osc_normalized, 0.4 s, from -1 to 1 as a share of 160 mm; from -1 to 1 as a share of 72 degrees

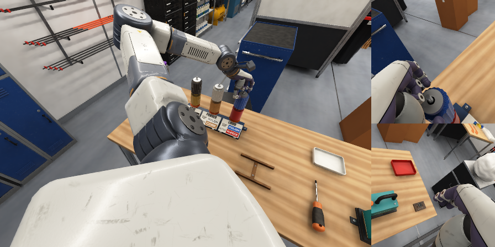R 610 -134 455, 0 0 -100, 100 0 0, 96, tips 15 -12 123, 21 106 124, 4 106 125, -13 107 122, -28 104 102. L 436 558 210, 14 -28 -95, -90 -44 0, 34, tips 15 -13 109, 16 -80 110, 6 -44 70, -10 -41 62, -21 -40 56. Base. Head 79 49. Camera 65 76 649, 13 64 -76, 98 -20 0

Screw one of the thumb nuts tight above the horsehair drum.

[0.000, 0.000, 0.000, 0.000, 0.000, 0.000, -1.00, 0.000, 0.000, 0.000, 0.000, 0.000, 0.000, 0.000, 0.000, 0.000, 0.000, 0.000, 0.000, 0.000, 0.000, 0.000, -0.043, 0.088, 0.112, 0.000, 0.000, 0.000, 0.31, -0.003, -0.007, 0.000, 0.000, 0.000, 0.000, 0.000, 0.000, 0.007, 0.001, -0.001, 0.014, -0.001, 0.002, 0.007, 0.000, 0.000, 0.000, 0.000, 0.000]
